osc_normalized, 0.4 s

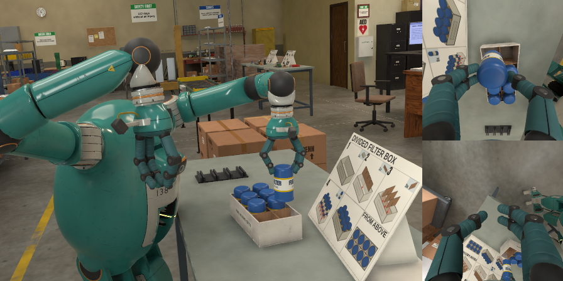R 380 -406 320, 11 -6 -99, -94 33 -13, 17, tips 0 -18 145, 12 16 146, -12 16 146. L 491 52 211, -1 -1 -100, -84 -54 1, 46, tips 0 32 145, 12 -30 146, -12 -31 147. Base. Camera 808 -1084 576, -41 88 -23, 91 41 -7

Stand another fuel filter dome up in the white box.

[0.000, 0.000, 0.000, 0.000, 0.000, 0.000, 0.72, 0.000, 0.000, 0.000, 0.000, 0.000, 0.000, 0.000, 0.000, 0.000, 0.019, 0.013, -0.027, 0.006, -0.002, 0.003, 0.51, 0.000, 0.000, 0.000, 0.000, 0.000, 0.000, 0.000, 0.000, 0.000, 0.000, 0.000, 0.000]
